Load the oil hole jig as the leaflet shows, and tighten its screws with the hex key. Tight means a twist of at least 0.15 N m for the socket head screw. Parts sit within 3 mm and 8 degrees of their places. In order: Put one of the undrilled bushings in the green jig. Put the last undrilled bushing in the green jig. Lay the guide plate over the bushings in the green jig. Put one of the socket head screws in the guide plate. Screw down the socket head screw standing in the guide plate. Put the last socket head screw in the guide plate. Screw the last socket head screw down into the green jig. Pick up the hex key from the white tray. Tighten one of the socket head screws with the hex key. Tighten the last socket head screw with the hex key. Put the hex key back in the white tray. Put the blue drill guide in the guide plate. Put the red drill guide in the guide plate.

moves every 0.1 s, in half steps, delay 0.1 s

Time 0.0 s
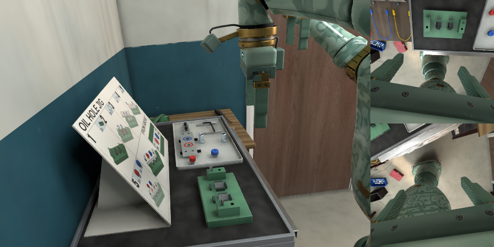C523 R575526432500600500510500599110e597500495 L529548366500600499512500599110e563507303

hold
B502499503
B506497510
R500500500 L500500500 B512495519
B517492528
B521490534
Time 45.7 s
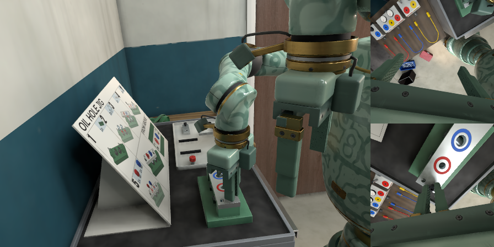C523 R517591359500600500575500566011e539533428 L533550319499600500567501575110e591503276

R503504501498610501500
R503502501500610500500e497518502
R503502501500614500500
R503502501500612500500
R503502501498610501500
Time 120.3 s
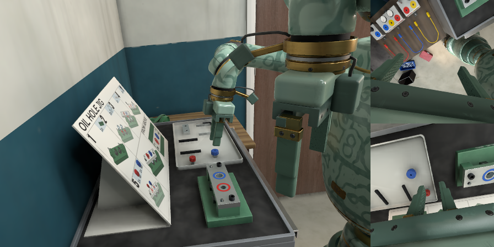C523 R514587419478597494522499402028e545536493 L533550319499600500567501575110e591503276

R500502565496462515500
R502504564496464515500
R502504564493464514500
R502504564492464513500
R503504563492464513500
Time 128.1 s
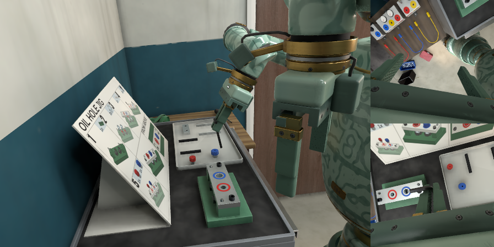C523 R513572400444583492485500599006e542521479 L533550319499600500567501575110e591503276

R498506446496476522500
R500508460497480517500
R499508474498486511500
R500508486497492507500
hold
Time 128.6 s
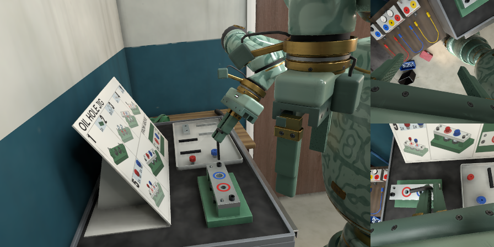C523 R513575392437575481472500596006e540523474 L533550319499600500567501575110e591503276

hold
hold
R500500500
R500502500502502499500
R501506502
R501508502
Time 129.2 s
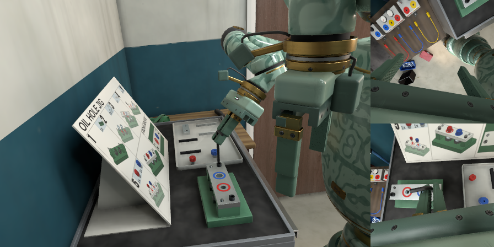C523 R513575392437576482473500596006e540523474 L533550319499600500567501575110e591503276

R501508502
R501506502
R500504500
R500506500
hold
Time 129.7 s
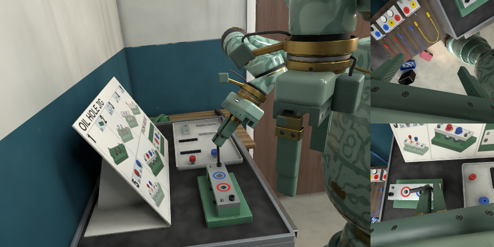C523 R513576392436575482473500596006e540524474 L533549319499600500567501575110e591503276

hold
R501506502
R501506502502502499500
hold
R504506502501504497500
hold
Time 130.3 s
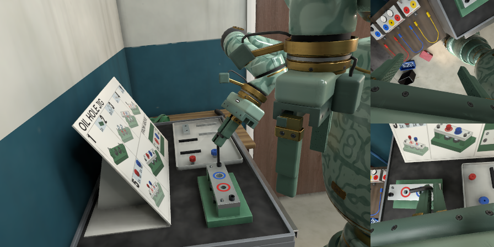C523 R513576392436575483475500597006e539523473 L533550319499600500567501575110e591503276

R507506503501502497500
R507504503502504499500
R504504502502504499500
R503502501501506497500
R503500501501508497500
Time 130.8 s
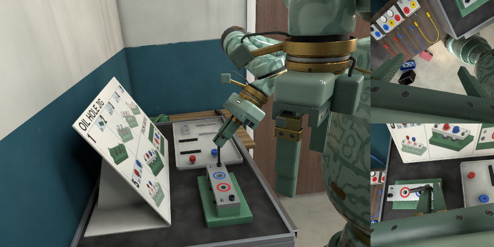C523 R513577392435575486478500598006e539523472 L533550319499600500567501575110e591503276

R503500501501508497500
R503500501499506498500
R503500501500506500500
hold
hold
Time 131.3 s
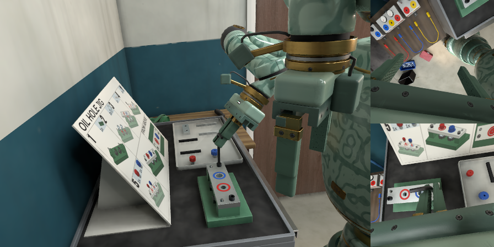C523 R513577392435575489483499599006e539522469 L533550319499600500567501575110e591503276

hold
hold
R501500502499508498500
R501500502499514498500
R501502502502520499500
R501502502500526500500
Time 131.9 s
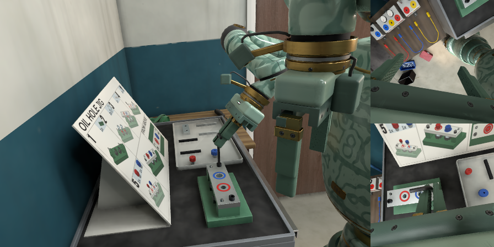C523 R513577393434575497494499600006e539521466 L533550319499600500567501575110e591503276

R499502503499530498500
R499502503499532498500
R499502503500530500500
R501502502500530500500
R501502502500532500500
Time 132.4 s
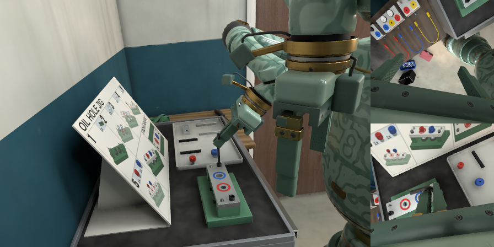C523 R513577393436575515522499598006e539518456 L533550319499600500567501575110e591503276

R499502503500530500500
R499502503500530500500
R501502504500532500500e499504469
R501502504500532500500
R501502504497530499500
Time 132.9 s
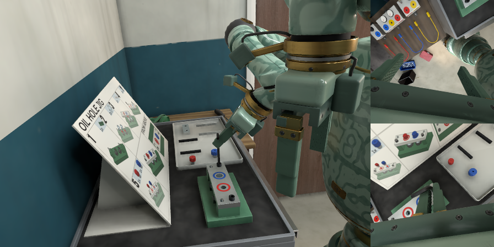C523 R513577393442575532547499588005e540517447 L533550319499600500567501575110e591502276

R502502503500530500500
R501502502500532500500
R502502503499532498500e511488469
R502502503499532498500
R502502503500532500500
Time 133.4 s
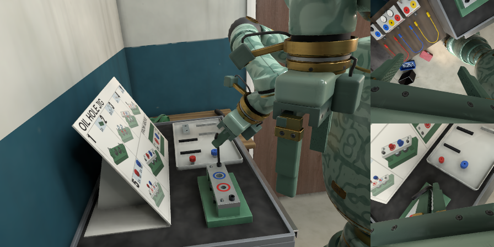C523 R513577394451575544567500574006e541515440 L533550319499600500567501575110e591503276

R502500503500532500500
R502500503499526498500
R501500502499520498500
hold
hold
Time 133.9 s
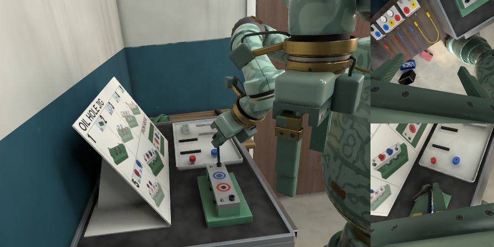C523 R514577394460575552579500561005e542516435 L533550319499600500567501575110e591503276

hold
R501500502500498500500
R501500502500492500500
R500500500499486498500
R500500500499482498500
R500496500500486500500
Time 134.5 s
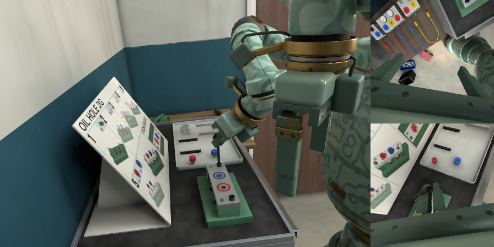C523 R513578394457576549575500566005e542515437 L533550319499600500567501575110e591503276

R500492500
R500488500500498500500
R500484500
R503484501
R503488501
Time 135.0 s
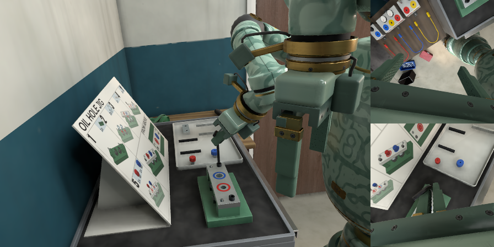C523 R513575394454575547571500570006e543513438 L533550319499600500567501575110e591503276

hold
hold
hold
R501496497500496500500e496506505
R499494496500490500500e497502507
